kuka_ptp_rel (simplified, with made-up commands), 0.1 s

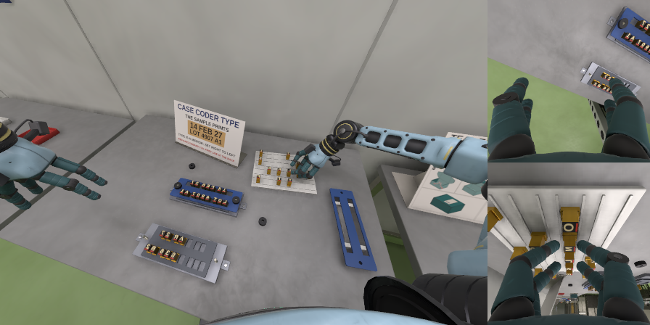R joints 101 69 -119 95 -61 53 29, 500 -288 47, 15 46 -87, -95 30 -1, 24, tips 19 -20 131, 19 20 131, -19 20 131, -19 -20 131. L joints 122 80 -100 117 -75 106 -51, 382 340 236, 0 0 -100, 0 -100 0, 112, tips 19 66 131, 19 -66 131, -19 -66 131, -19 66 131. Torso joints 701. Base. Camera 131 -13 540, 66 -11 -74, -17 -99 0

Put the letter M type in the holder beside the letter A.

R: GRIP(18.3)
R: SET_thumb({thumb_x 0.0, thumb_y 3.3, thumb_z -0.3})
R: SET_index({index_x 0.0, index_y -4.9, index_z -0.1})
R: SET_middle({middle_x 0.0, middle_y -5.4, middle_z 0.1})
R: SET_ring({ring_x 0.0, ring_y 5.1, ring_z 0.0})
